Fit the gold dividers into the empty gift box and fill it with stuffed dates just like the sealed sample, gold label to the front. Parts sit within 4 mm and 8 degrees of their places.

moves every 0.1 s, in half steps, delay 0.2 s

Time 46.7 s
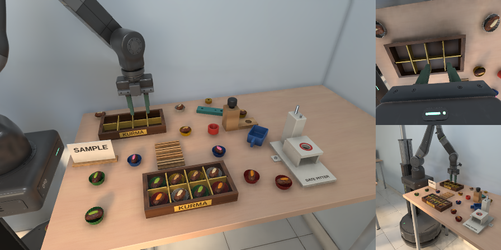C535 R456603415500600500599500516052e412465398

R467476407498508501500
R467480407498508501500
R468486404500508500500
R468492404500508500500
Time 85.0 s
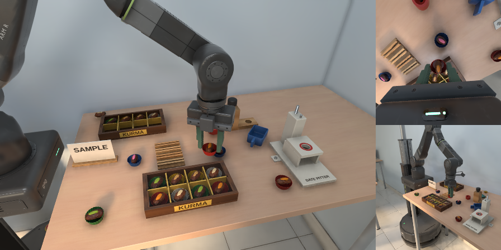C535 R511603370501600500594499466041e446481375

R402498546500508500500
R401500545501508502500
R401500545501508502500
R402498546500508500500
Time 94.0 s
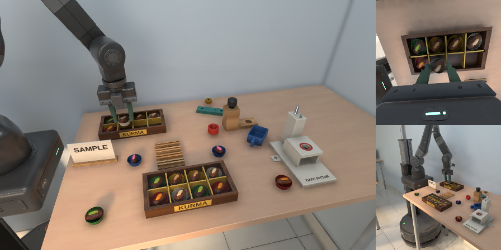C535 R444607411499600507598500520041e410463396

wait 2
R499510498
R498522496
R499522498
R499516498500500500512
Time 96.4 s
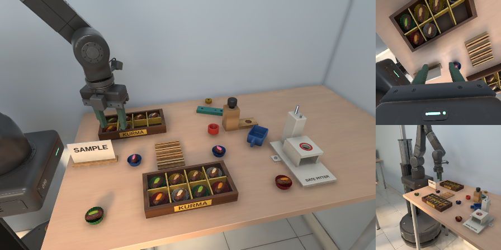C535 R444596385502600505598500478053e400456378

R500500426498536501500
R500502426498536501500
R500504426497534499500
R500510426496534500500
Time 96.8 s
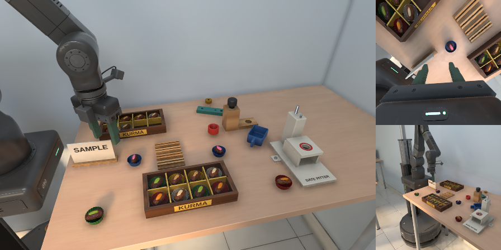C535 R444595369501600504588501453053e400455372

R500516426496536502500
R501522425498534501500
R501524425498534501500
R500524426496534502500
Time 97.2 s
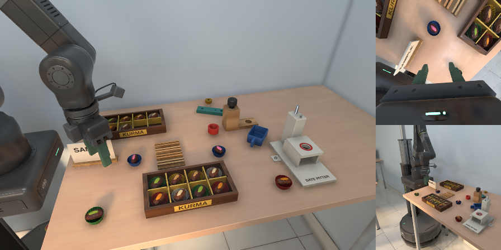C535 R444598352501600502572500431053e404456366

R499524428496534502500
R500524430498534501500
R501526436498530501500
R499528455498522501500
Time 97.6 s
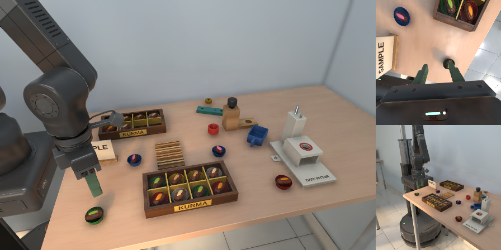C535 R444603336501600501552500415053e413459358

R499528476498512501500
R498516492
R500504500
hold
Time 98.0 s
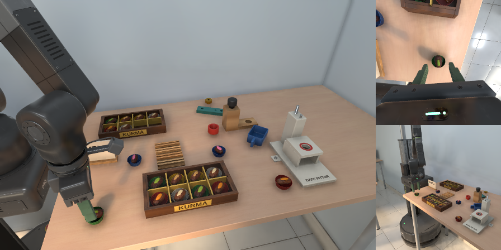C535 R444609328500600500539501408053e421463350

R498500501
R498500501
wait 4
R499498503
hold
hold
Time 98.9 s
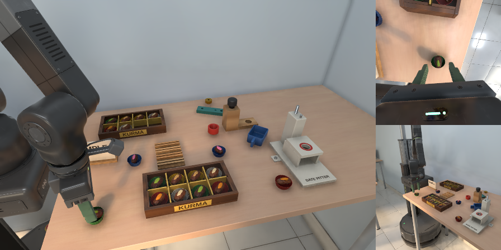C535 R444610328500600500540500408053e422464350

hold
R498512501500504500500
R499522503500508500500
R499526503500506500500
R499524503
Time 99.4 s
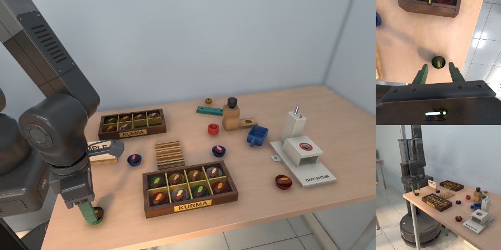C535 R444611328500600500538500407053e423464350

R500520500
R498514501
R498506501
hold
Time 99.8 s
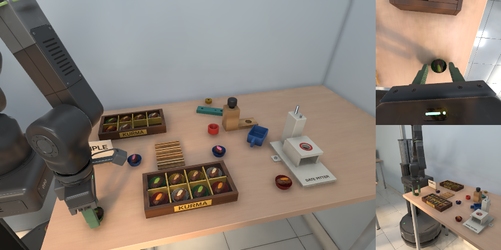C535 R444616328500600500536500407053e429468349

hold
R498500501500502500486
hold
hold
hold
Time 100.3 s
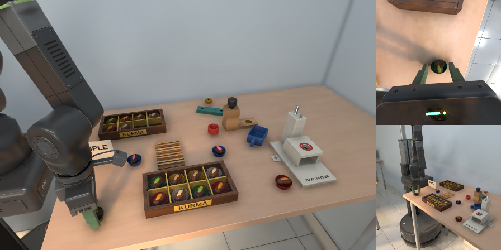C535 R444617328500600500536500407053e430469348

hold
hold
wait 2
R498474501
R500448504500498500500
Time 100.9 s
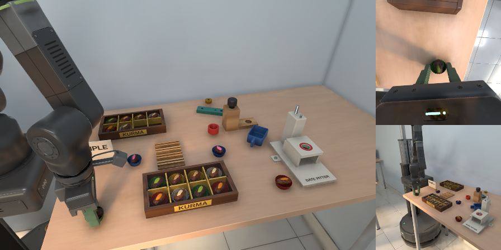C535 R444617328500600500535500406041e430469348

R501434520499496498500
R503432541500492500500
R508440568500486500500
R512452588500482500500
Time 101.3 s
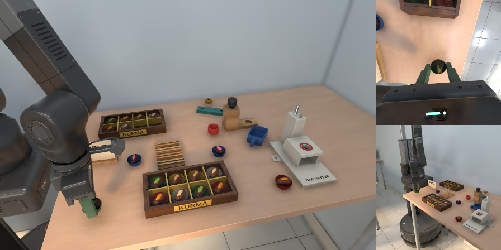C535 R444608330500600500537500407041e420462352

R512460597500480500500
R512464602502478499500
R513472604502478499500
R514482605500478500500
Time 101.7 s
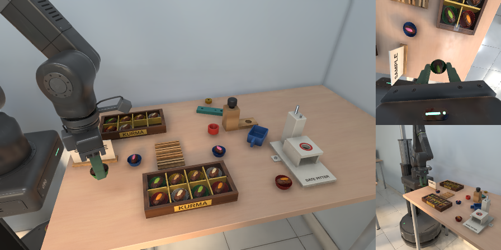C535 R447595350500600499550499413041e403455366

R515492607501478502500
R516500609503478501500
R516512609502478499500
R515522607502478499500
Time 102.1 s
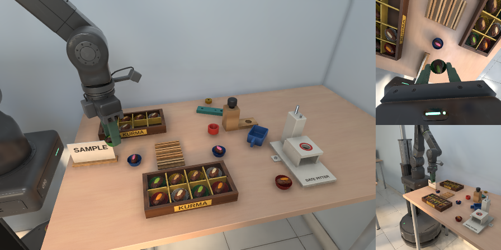C535 R450592373500600499564499423041e401455374

R515532603503478501500
R515536603503478501500
R515538598502480499500
R512538588502482499500
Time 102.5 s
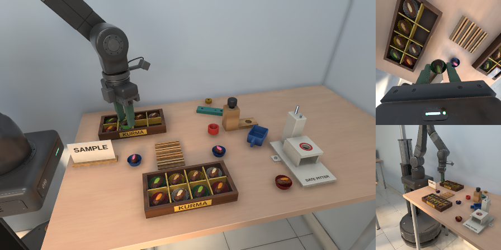C535 R453596393500600500574500433041e406458384

R509536561502486499500
R503532532
R501520511
R501506502500498500500
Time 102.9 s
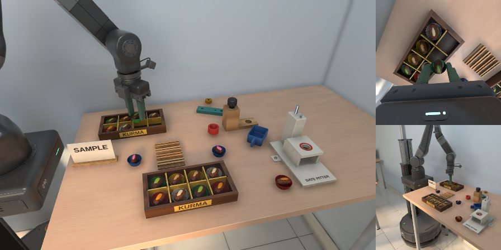C535 R456604412500600500582500443041e413465397

R499500498
hold
hold
hold
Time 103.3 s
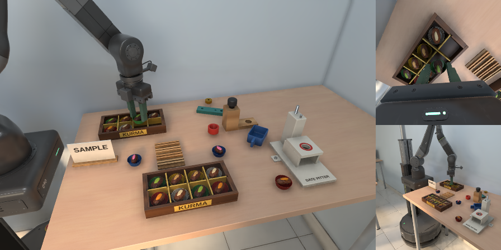C535 R456607414500600500583500445041e415467399

hold
hold
R500498496
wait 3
R500510500
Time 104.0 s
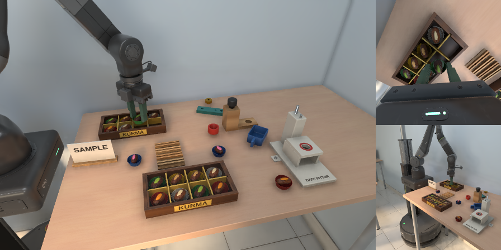C535 R456607413500600500583500445041e415466399

R500522500
R500524500
R499516498500500500512
R499508498
